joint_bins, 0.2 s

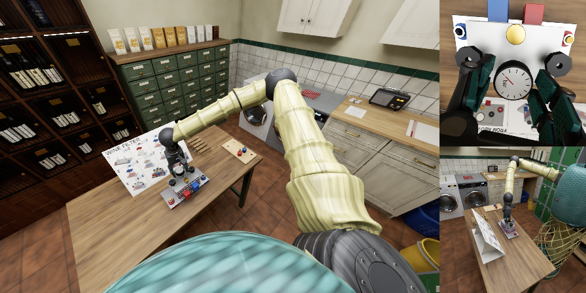R joints 103 28 62 111 93 65 -108, 650 -13 167, 0 0 -100, -14 99 0, 57. Torso joints 821. Base. Camera 126 -32 812, 66 -27 -70, -38 -92 0

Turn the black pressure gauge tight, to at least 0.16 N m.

128 128 128 128 128 128 115 93 128 128 128 128
